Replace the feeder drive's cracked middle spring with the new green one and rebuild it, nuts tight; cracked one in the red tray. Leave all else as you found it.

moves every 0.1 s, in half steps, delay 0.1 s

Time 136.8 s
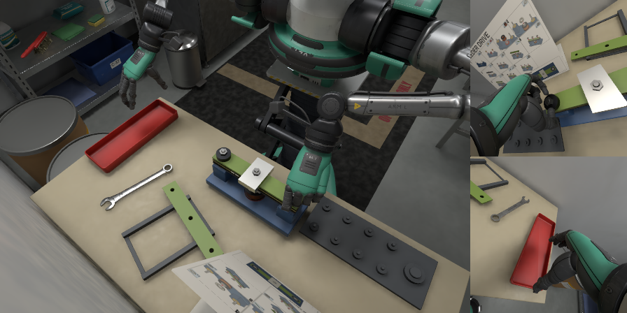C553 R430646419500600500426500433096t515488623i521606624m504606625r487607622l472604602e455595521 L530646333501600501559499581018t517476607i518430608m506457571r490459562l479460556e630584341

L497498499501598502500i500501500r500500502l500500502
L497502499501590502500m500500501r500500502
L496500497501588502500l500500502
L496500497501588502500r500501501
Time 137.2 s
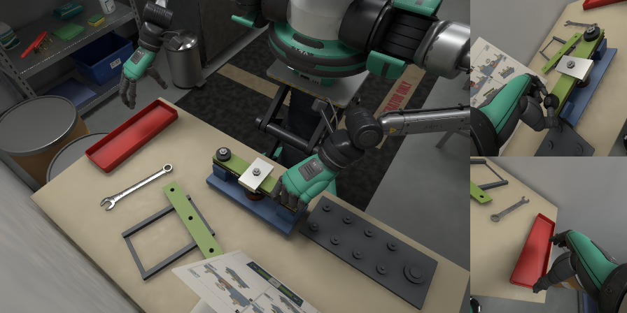C553 R430646419500600500426500433096t515488623i521606624m504606625r487607622l472604602e454595521 L529646333501600500595499532017t517475607i517431608m506456574r490459565l478460558e636587344

L497500499501588502500r500501501
L498500501501594502500
L499500503501604502500
L497500504501614502500e419498465
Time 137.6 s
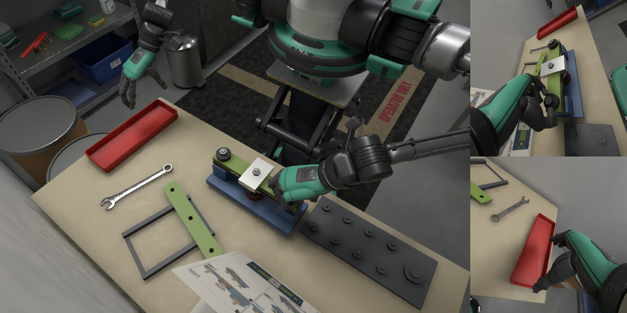C553 R430646419500600500426500433096t515488623i521606624m504606625r487607622l472604602e454595521 L529646332501600500592499460016t517475607i517431608m506457574r490460566l478461559e628588340

L497498504500618500500
L497498504500616500500i500502499e396494472
L498498505502616499500
L500500504502616499500i500501500
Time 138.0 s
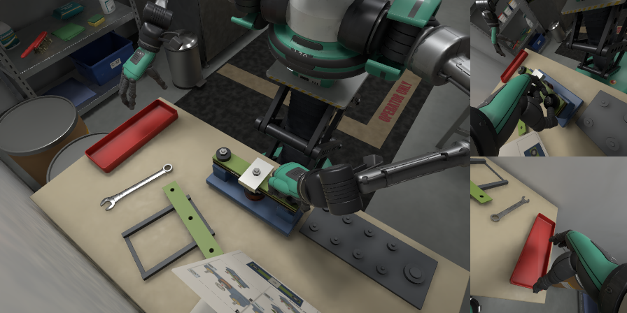C553 R430646419500600500426500433096t515488623i521606624m504606625r487607622l472604602e454595521 L528646333500600500532500405016t517475607i517431608m506457574r490460566l478461559e607588334

L502502504500616500500e404498494
L501500502500596500500
L500500500499552498500
L502500499
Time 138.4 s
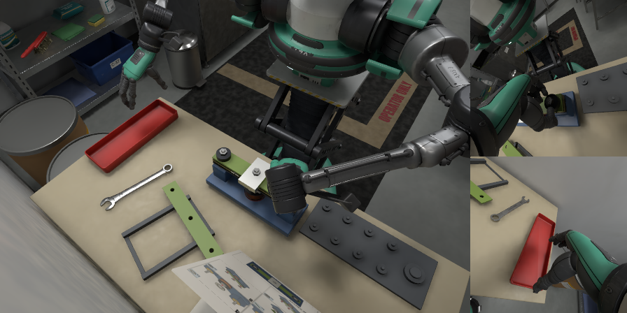C553 R430646419500600500426500433096t515488623i521606624m504606625r487607622l472604602e454595521 L528646334500600501461501408016t517475607i517432608m506457574r490460566l478461559e593588333

hold
hold
hold
Lt500498500i500502500
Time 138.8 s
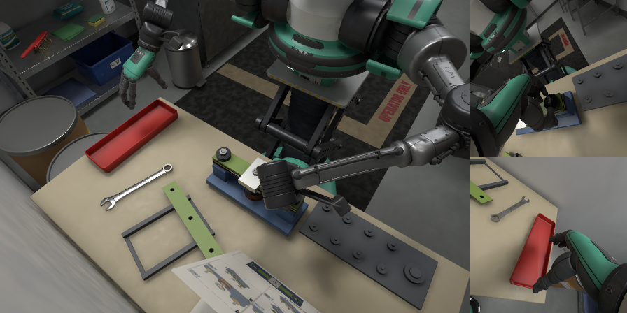C553 R430646419500600500426500433096t515488623i521606624m504606625r487607622l472604602e454595521 L528646334500600500459500409016t517475607i517432608m506457574r490460566l478461559e593588333

L500500500498498501500t501495500i501505500
hold
L500500500500496500500i501505500
L500500500t500498500i500505500
